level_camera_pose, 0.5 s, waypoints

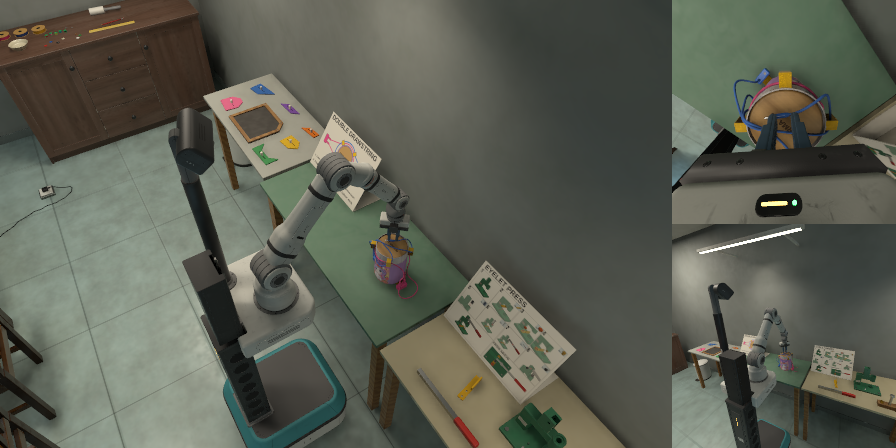R 202 1503 1230, 1 100 0, 98 0 -18, 19. Base. Camera 1718, -1 76 66, 100 2 0
R551876558501600500598500482019 B500500500

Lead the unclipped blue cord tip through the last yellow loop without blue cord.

R556876557500600501534500406019
